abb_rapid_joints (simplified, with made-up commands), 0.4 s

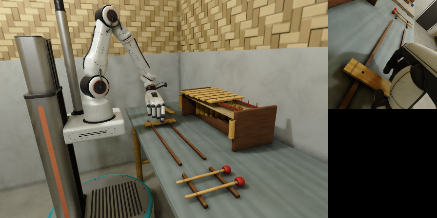R joints -26 13 136 -59 66 129, 406 26 28, 0 0 -100, 1 -100 0, 29, tips 23 31 155, 23 102 157, 9 62 105, -14 57 94, -30 56 84. Torso joints 417. Base. Camera 111 -1031 434, 28 91 -29, 95 -31 -4
MoveAbsJ [-26.1,13.2,136.4,-58.8,66.0,128.8], v10, fine, tool0;
g_MoveTo 28.9;
Set_thumb [23.5,31.4,154.8];
Set_index [23.1,101.7,156.8];
Set_middle [8.9,61.5,105.2];
Set_ring [-14.1,57.3,93.6];
Set_little [-30.1,55.6,84.5];
Set_torso [417.5];
Set_base [0.0,0.0,0.0];

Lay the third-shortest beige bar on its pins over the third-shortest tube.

MoveAbsJ [-25.9,14.8,136.3,-58.9,64.3,130.3], v30, fine, tool0;
g_MoveTo 28.8;
Set_thumb [23.1,31.1,154.9];
Set_index [22.8,101.8,156.8];
Set_middle [8.9,61.5,105.3];
Set_ring [-14.3,57.8,93.1];
Set_little [-30.4,55.6,84.7];
Set_base [0.1,-0.2,0.0];
